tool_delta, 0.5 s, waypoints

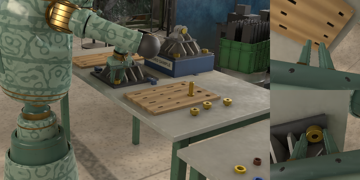R -76 522 1534, -15 96 22, -84 -1 -54, 35. L -267 391 1950, -1 100 1, -66 0 -75, 18. Base. Camera 1376, 1 35 94, 100 -2 0

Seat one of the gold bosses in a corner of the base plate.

R501500505499500500465 L500500500 B500500500
